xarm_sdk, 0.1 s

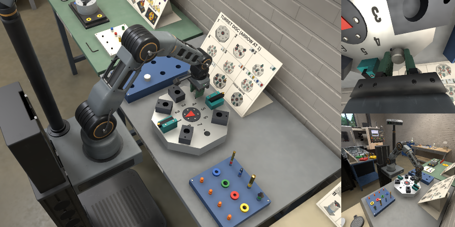R 532 37 101, 0 0 -100, 1 100 0, 29. Base. Camera -91 -718 1153, 34 52 -78, 85 -52 2
arm.set_servo_cartesian([531.8, 36.9, 101.2, -179.8, -0.1, 179.6])
arm.set_gripper_position(266)
base.move(0.0, 0.0, 0.0)

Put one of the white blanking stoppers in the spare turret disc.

arm.set_servo_cartesian([531.8, 36.9, 96.2, -179.9, 0.0, 179.6])
arm.set_gripper_position(4)
